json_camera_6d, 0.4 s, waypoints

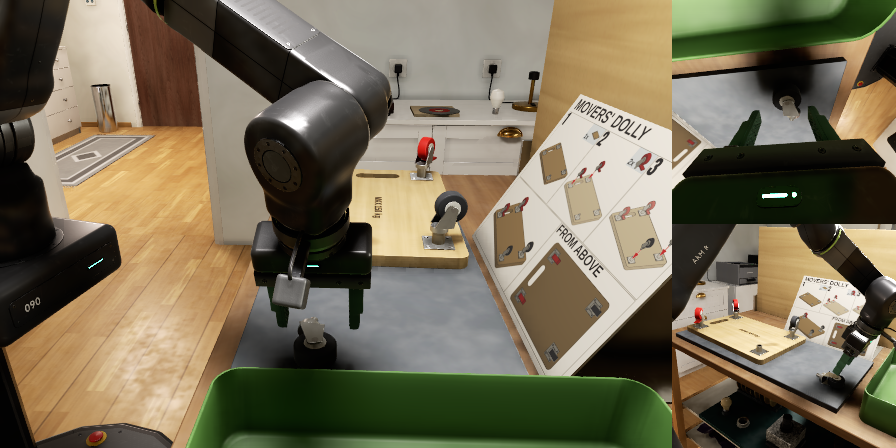R -19 100 551, 2 73 68, -100 -2 5, 68. Camera 400, 0 -92 -40
{"arm": {"position": [-0.019, 0.100, 0.551], "rotation": [-0.051, 0.684, -0.728, -0.998, -0.017, 0.053], "gripper": 0.068}}

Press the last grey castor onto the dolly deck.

{"arm": {"position": [-0.026, 0.112, 0.548], "rotation": [-0.051, 0.685, -0.726, -0.998, -0.021, 0.051], "gripper": 0.068}}
